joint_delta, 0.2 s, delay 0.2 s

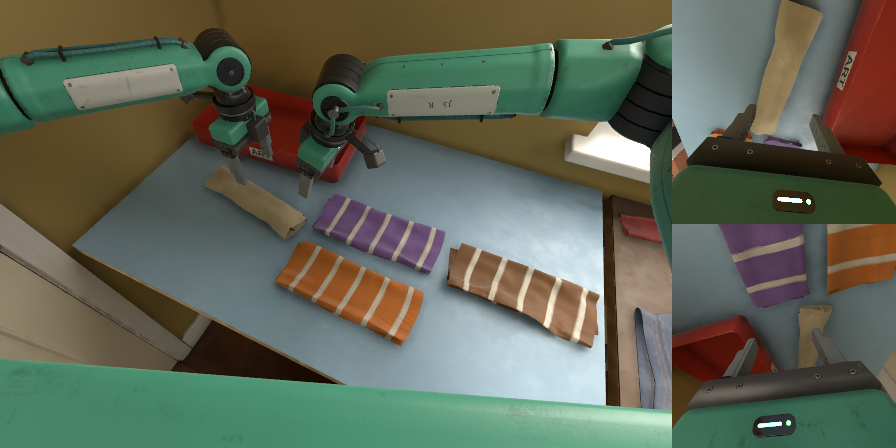R joints 95 14 -102 95 -92 65 17, 573 75 112, 13 22 -97, -90 43 -2, 81. L joints 92 43 -97 99 92 -83 -56, 599 205 111, -2 -3 -100, 92 -38 0, 80. Torso joints 552. Base. Head 4 54. Camera 129 6 573, 58 4 -81, 7 -100 0

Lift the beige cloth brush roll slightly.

R475445497475446464609507 L479529500474492512389507 B500500500
